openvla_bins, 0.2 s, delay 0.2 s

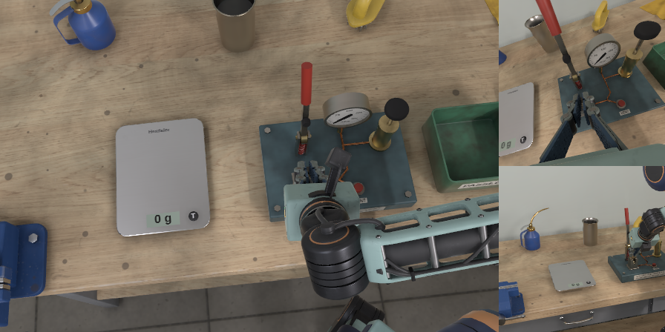R 97 9 820, 0 -34 94, 100 -5 -2, 6. Camera 889, -3 -34 -94

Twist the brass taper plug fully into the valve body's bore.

128 128 128 129 128 128 31
